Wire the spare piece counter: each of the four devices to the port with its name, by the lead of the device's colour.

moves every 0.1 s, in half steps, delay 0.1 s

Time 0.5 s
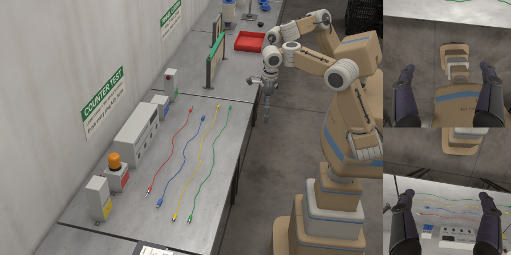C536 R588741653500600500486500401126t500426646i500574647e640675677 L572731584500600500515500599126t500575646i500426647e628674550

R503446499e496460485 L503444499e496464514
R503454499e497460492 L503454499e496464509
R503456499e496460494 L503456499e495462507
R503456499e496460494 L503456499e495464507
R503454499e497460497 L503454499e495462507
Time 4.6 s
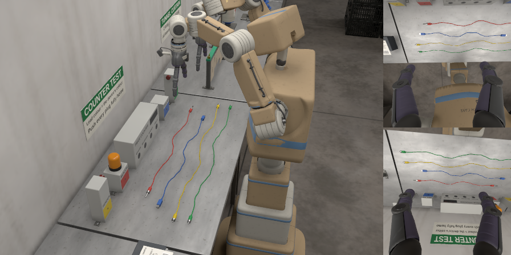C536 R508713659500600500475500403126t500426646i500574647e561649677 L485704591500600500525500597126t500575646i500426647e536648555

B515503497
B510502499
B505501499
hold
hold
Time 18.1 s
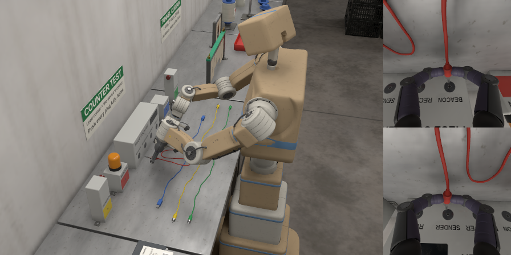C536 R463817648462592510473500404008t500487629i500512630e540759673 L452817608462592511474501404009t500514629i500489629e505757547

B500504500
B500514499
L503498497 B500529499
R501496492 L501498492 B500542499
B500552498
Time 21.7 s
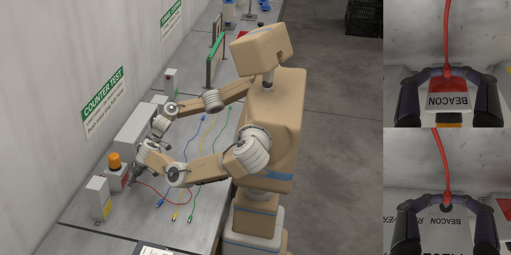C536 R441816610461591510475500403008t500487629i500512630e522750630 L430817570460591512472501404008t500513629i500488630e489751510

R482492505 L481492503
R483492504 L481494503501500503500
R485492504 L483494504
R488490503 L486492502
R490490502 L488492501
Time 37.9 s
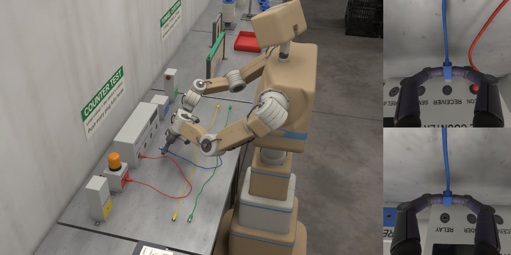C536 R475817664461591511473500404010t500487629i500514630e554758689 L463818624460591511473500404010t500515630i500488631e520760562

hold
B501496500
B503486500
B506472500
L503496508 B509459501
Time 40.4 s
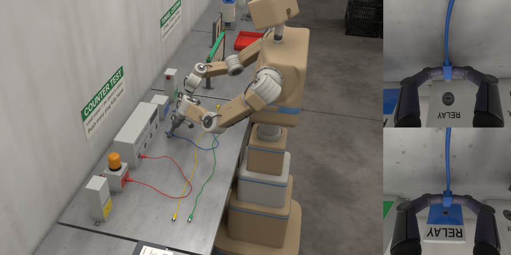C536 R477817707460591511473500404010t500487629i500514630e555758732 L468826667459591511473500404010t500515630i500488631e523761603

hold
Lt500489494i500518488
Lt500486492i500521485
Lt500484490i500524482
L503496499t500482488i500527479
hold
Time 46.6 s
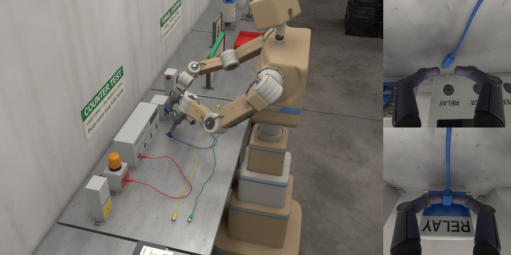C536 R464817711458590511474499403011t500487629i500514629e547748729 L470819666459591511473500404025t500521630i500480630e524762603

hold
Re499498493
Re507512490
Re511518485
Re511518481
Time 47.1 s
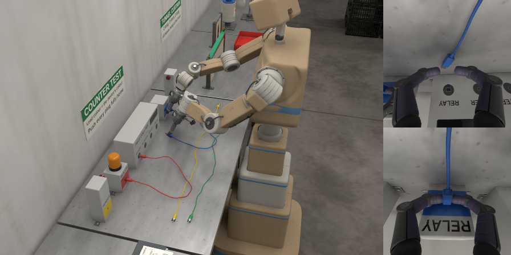C536 R464817711458590511474499404011t500487629i500514629e549751728 L470819666459591511473500404025t500521630i500480630e524762603

Re510514478
R490492502t500511493i500482490
R500494500t500499500i500499500
R504494500t500498500i500502500
Rt500496500i500504500
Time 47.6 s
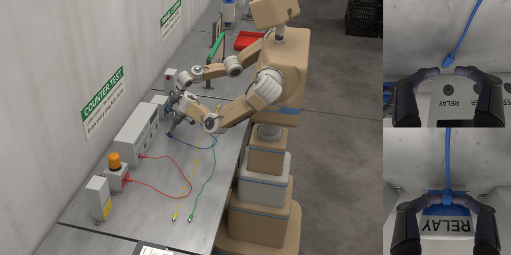C536 R464817711457590511474499404011t500486629i500513630e553756725 L469820666459591511473500404025t500521630i500480630e524762603

Rt500494500i500506500
R505496498i500506500
R512484497i500503501e506506496
R522464494e515518500 L503496499499502497500
R537450501503500508500e534534517
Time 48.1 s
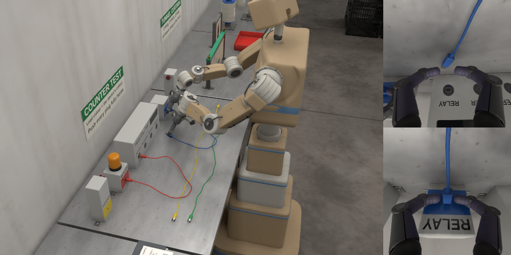C536 R465815711457590511473499404025t500479629i500521630e554758725 L469820666459591511473500404025t500521630i500480630e525763603

R554444511507500523500 L503496499498500495500
R568450524511502535500 L503496499497500492500
R583458534512500542500 L504496502497500492500
R593470547512498538500 L502496501498500495500
R596478555508498527500 L500496500498500495500
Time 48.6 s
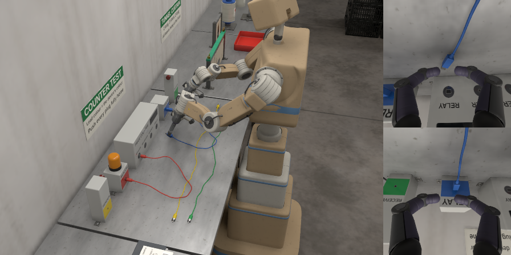C536 R479802715437576517473499404025t500479629i500520631e571768744 L470820666465593510473500404025t500521630i500480630e524761606

R592484560 L501496498499500493500
R581486555497500497500 L502496496499500493500
R570486548495500487500 L503498497500500496500
R558486547497502481500e614600384 L503496497500500496500
R548490545497504477500e568578355 L502496496
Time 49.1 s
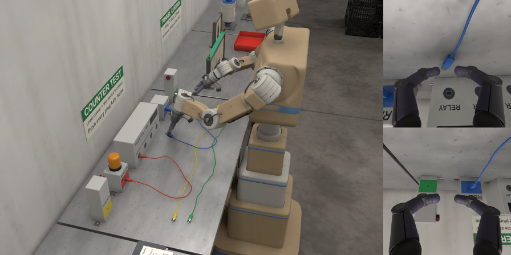C536 R502797730431571516475498403025t500479629i500520631e594769761 L470820667470595508473500404025t500521630i500480630e524759609

R546494544496504474500 L500498496499500497500
R543496541496502474500 L499498497498500495500
R540494539496502474500
R534494532496502474500 L504496500499500497500
R523494521495500481500 L504496500499500497500
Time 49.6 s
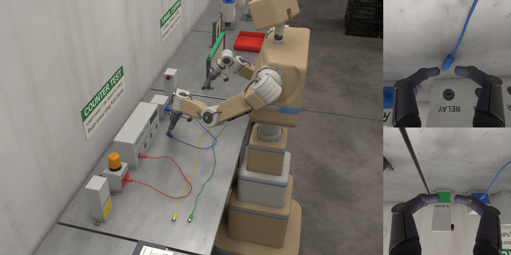C536 R514796741449585513473499404025t500479629i500520631e601782729 L469820666474596507473500404025t500521630i500480630e522757611

R515496511497500488500
R507496503
R504496500
L502498496
R501498498
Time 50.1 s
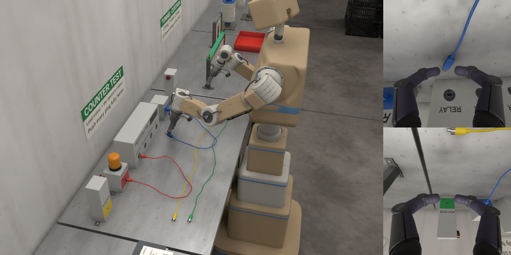C536 R518795745458590511473499404025t500479629i500520631e597781727 L470819667475597507472500404025t500521630i500480630e522757612

L499498497502504501500
L497502497503512503500
L495506498503522508500
L495508496505526509500
L497510497505524509500
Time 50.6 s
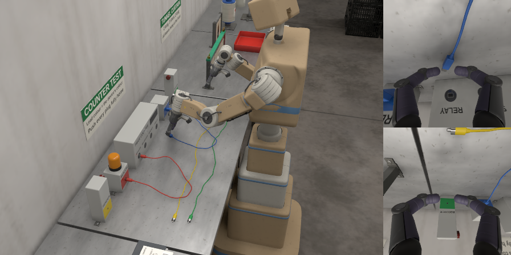C536 R518795745458590511473499404025t500479629i500520631e597781727 L469821666473596511464500407025t500521630i500480630e522757609

L499510497505524509500
L502512496507526510500
L502512496508524508500
L502510496506522507500
L502510496504520506500
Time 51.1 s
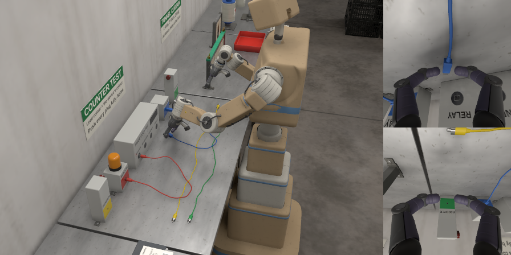C536 R518795745458590511473499404025t500479629i500520631e597781727 L468824666469593521445501417025t500521630i500480630e521760601

L503510499502516505500
L503510499
L501508498
L501504498502500501500
hold
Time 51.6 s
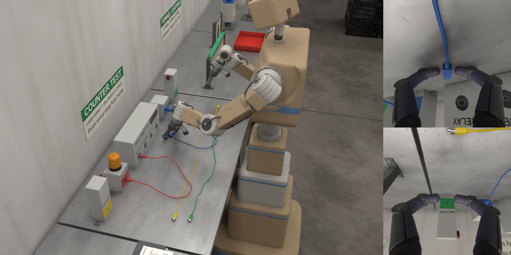C536 R518795745458590511473499404025t500479629i500520631e597781727 L468828666468591527434500425024t500521630i500480630e521761598

R503498499501500498500 Lt500500501
hold
Li500499501
Lt500495501i500504501
hold
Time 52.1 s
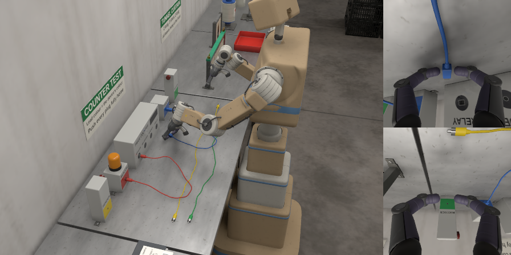C536 R518795745459590511473500404025t500479629i500520631e597781727 L467828666468591528434500425024t500520630i500480630e521761598

Li500505500
L503500497t500498500i500505500
Lt500498500i500505500
Lt500501499i500503499
Lt500492495i500515491
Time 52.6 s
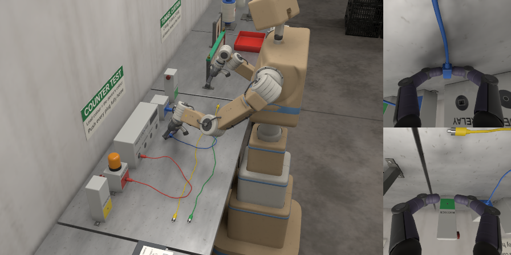C536 R518795745459590511473500404025t500479629i500520631e597781727 L468828666468591528434500425013t500515630i500486630e521761598

Lt500484489i500525481
L503490499500498500500
L503468499500494500500t500486493i500521487
L502440501500486500500t500490495i500516491
L499412502498472499500
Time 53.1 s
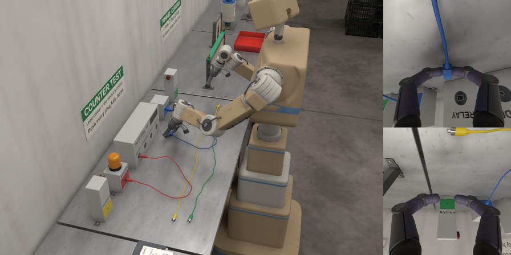C536 R518795745459590511473500404025t500479629i500520631e597781727 L468823666467591527437500422011t500514629i500487630e521761598

L497408503498460499500t500488493i500520488
L496434505498456499500t500485491i500523484
L495478507498460499500t500483489i500526481
L490520507500470500500
R501496498 L489542504500480500500t500487492i500522486
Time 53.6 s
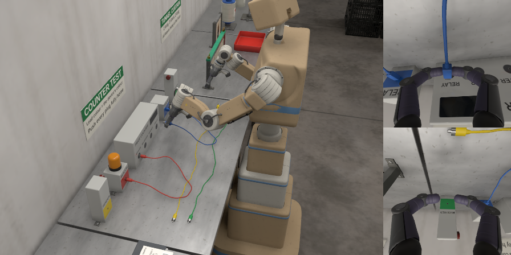C536 R518795745459590511473500404025t500479629i500520631e597781727 L466809668461591514467500406010t500514629i500487630e522759606

L491540500500490500500t500489494i500519489
L496522500t500487492i500522486
L498508499t500485490i500524482
Lt500487492i500521486
Lt500490494i500516490
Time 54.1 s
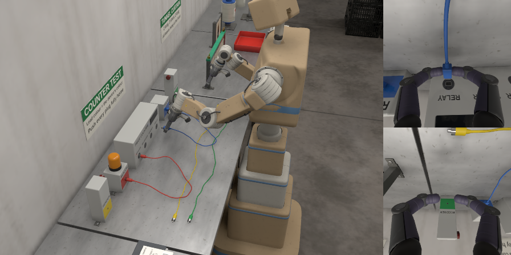C536 R518795745459590511473500404025t500479629i500520631e597781728 L464817668460591511473500404010t500514629i500487630e521757607

Lt500491495i500515491
L499496497
L489494500
L481494503502500501500
L478494506
L481496505
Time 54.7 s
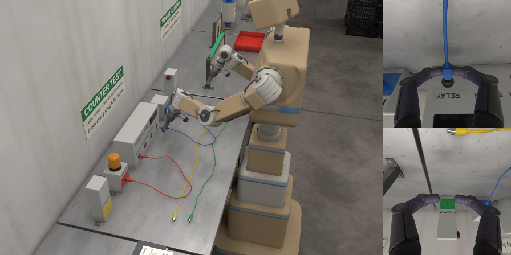C536 R518795745459590511473500404025t500479629i500520631e597781727 L460817669460591511473500404010t500514629i500487630e519755608

L483496504
L488496501
L491494500
L496496500
Lt500489494i500518488
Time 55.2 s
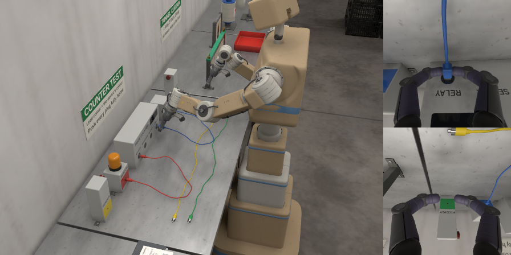C536 R518795745459590511473500404025t500479629i500520631e597781727 L456817670460591511473500404010t500514629i500487630e518752611

L498496499t500487492i500521485
Lt500485490i500524482
Lt500483489i500527479
Lt500481487i500529476
Lt500480486i500530475
L498496499
L496496500
L494496499
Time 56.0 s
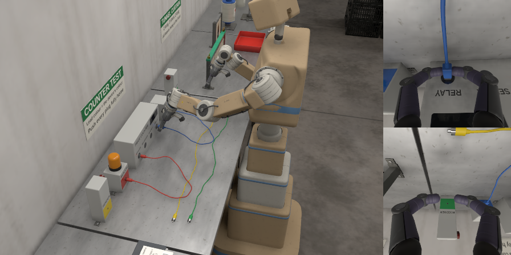C536 R518795745459590511473500404025t500479629i500520631e597781728 L456817670460591511473500404010t500514629i500487630e517751611

L494494499
L496494500
L494494499
L494494499
L493494501
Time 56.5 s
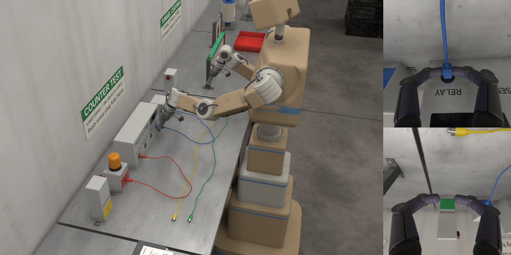C536 R518795745459590511473500404025t500479629i500520631e597781728 L455817670460591511473500404010t500514629i500487630e517750612

L491494500
L491494500
L491494500
L491494500
L491492500
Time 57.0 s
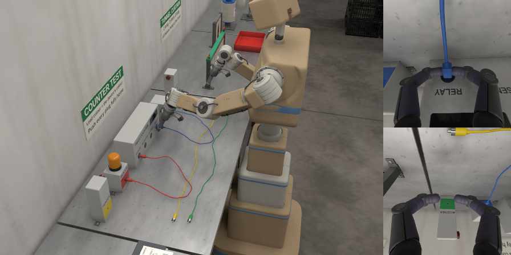C536 R518795745459590511473500404025t500479629i500520631e597781728 L455817671460591511473500404010t500514629i500487630e517749613

L491492500
L488492501
L487492501
L488492501
L488492501
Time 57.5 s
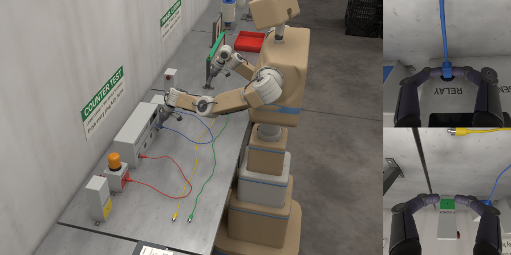C536 R518795745459590511473500404025t500479629i500520631e596781728 L453817671460591511473500404010t500514629i500487630e516748614

L486492502
hold
hold
hold
L494492499t500487492i500521487
L499494497t500498499i500505499
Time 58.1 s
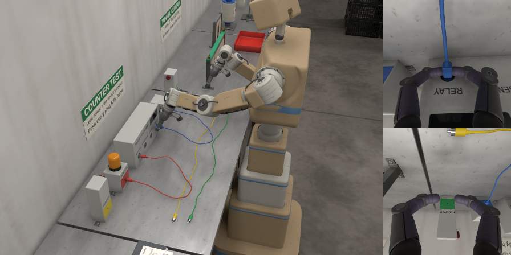C536 R518795745459590511473500404025t500479629i500520631e596781728 L453817671460591511473500404010t500514629i500487630e516747615

L501494498t500502500i500499500
Lt500504500i500496500
Lt500506500i500493500
L506492496t500506500i500493500
R509498500500506500500 L513478495501498498500t500503500i500496500
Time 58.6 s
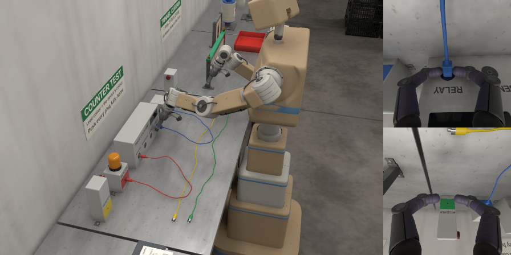C536 R518795745459591511473500404025t500479629i500520631e597781728 L453817671460591512473500404018t500519629i500484630e516748614

R514500502498514499500 L521460492501494498500
R519504506498524499500 L532446486501480498500
R521510507498530499500 L540442478502468496500
R521514507496532498500 L542448468502462496500t500499501
R519518506496532498500 L542460453502460496500
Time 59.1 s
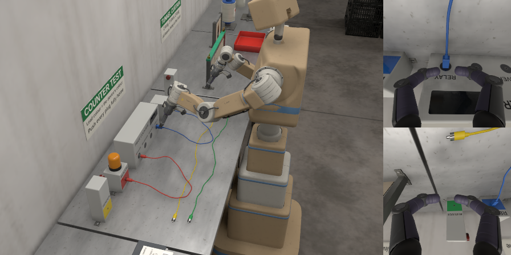C536 R521797746462591517458499409025t500479629i500520631e600781732 L459806668460591507486502401025t500522629i500480630e519753611

R515520505496532498500 L539480441502460495500
R514522502496532498500 L536496433501460494500
R511520500496528498500 L528506440500466496500
R506514501496520498500 L521510452499474497500
R504508500498514499500 L515512465498484499500
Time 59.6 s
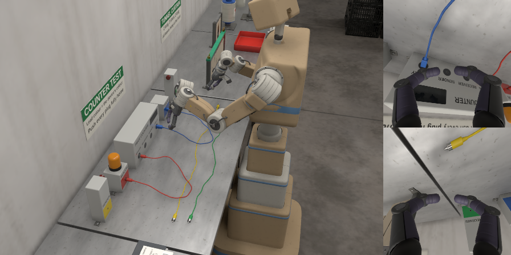C536 R526803748469592524433497426025t500479629i500520631e604780740 L468802653463593496522504402025t500521630i500480630e530764610

R504504500498510499500 L510510476500494500500
R503500499 L506504487
hold
hold
L501498498
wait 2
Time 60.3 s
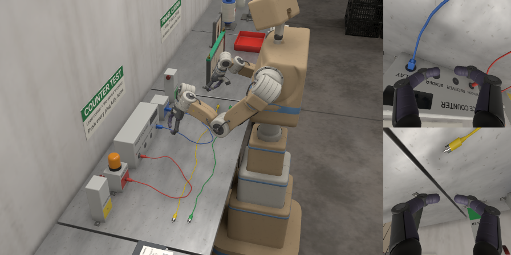C536 R526805748472593525427496431025t500479629i500520631e604780741 L470805648464593493528504404025t500521630i500480630e533767608

R502498496
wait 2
R501496498
hold
B500503500
B500510500
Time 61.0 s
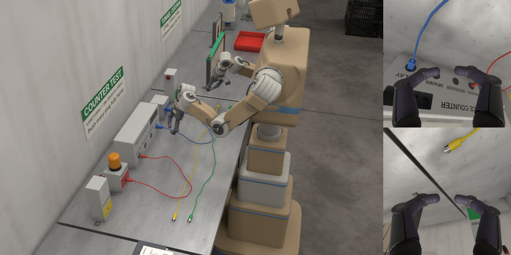C536 R526805748472593525427496431025t500479629i500520631e604780741 L470805648464593493528504404025t500521630i500480630e533767608

B500520500
B500532500
B501542500
B501550500
B500555500
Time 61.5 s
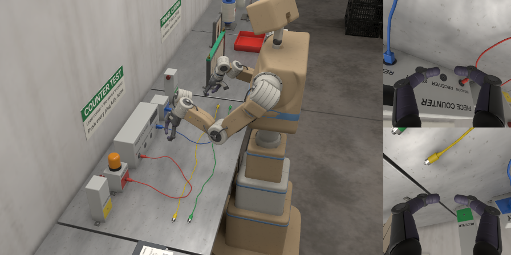C536 R522805735472593524427496431025t500479629i500520631e599780728 L467805635464593493528504404025t500521630i500480630e529767594

B500560500
B501566500
B501565500
B501565500
B501563500
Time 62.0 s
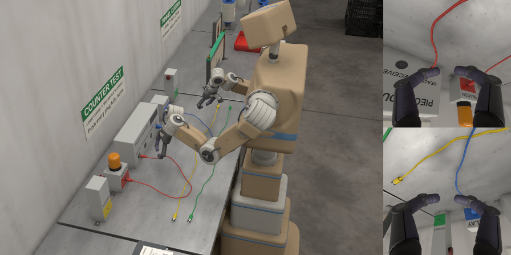C536 R512805699472593525427496431025t500479629i500520631e591780696 L456805599464593493528504404025t500521630i500480630e520767563

B500556500
B500550500
B500543500
B500535500
B500524501
